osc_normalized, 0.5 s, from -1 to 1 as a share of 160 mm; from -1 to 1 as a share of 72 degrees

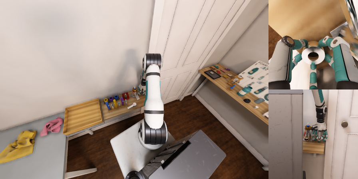R 518 -293 21, 0 1 -100, 98 -19 0, 56, tips 0 -36 147, 34 -11 147, 21 29 146, -21 29 147, -35 -11 146. Camera 7 145 900, 53 -33 -78, -53 -85 0

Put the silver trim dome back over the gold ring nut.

[0.000, 0.011, 0.300, 0.000, 0.000, 0.000, 0.54, 0.000, 0.148, -0.073, -0.206, 0.061, -0.115, -0.119, -0.162, -0.108, 0.122, -0.166, -0.114, 0.186, 0.060, -0.104]
